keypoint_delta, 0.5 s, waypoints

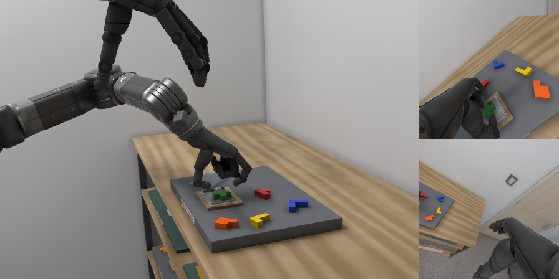R -75 61 572, 0 100 0, 100 0 4, 96, tips 15 -12 123, 21 106 124, 4 106 125, -13 107 122, -28 104 102. L 6 344 939, 0 100 -4, -98 -1 -19, 30, tips 16 -16 107, 16 -78 108, 6 -43 74, -10 -40 66, -21 -39 59. Camera 401, -1 24 97, 100 6 0

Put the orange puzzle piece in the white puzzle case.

R500500499501501500501501500 L507499386509500539494499484t500501500i499500499m500500500r500500499l500500500
